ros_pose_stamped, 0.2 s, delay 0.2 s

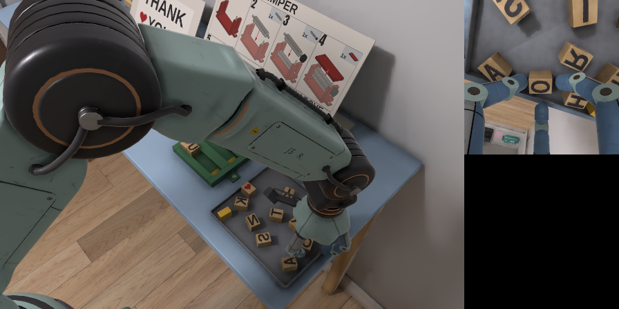R 460 -198 29, 0 0 -100, 99 -12 0, 38, tips 0 -27 146, 23 14 147, -23 13 147. Base. Camera 158 -330 687, 40 47 -79, 74 -67 -3
pose: {position: {x: 0.4595, y: -0.1977, z: 0.0290}, orientation: {x: 0.749, y: 0.662, z: 0.000, w: 0.001}}
gripper: {position: 0.0380}
thumb: {thumb_x: 0.0000, thumb_y: -0.0272, thumb_z: 0.1465}
index: {index_x: 0.0232, index_y: 0.0136, index_z: 0.1466}
middle: {middle_x: -0.0234, middle_y: 0.0134, middle_z: 0.1469}
base: {forward: 0.0000, left: 0.0000, turn_left: 0.000}

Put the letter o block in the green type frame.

pose: {position: {x: 0.4595, y: -0.1977, z: 0.0291}, orientation: {x: 0.750, y: 0.662, z: 0.000, w: 0.002}}
gripper: {position: 0.0258}
thumb: {thumb_x: 0.0000, thumb_y: -0.0222, thumb_z: 0.1465}
index: {index_x: 0.0177, index_y: 0.0100, index_z: 0.1456}
middle: {middle_x: -0.0173, middle_y: 0.0100, middle_z: 0.1459}
base: {forward: -0.0001, left: 0.0001, turn_left: 0.000}
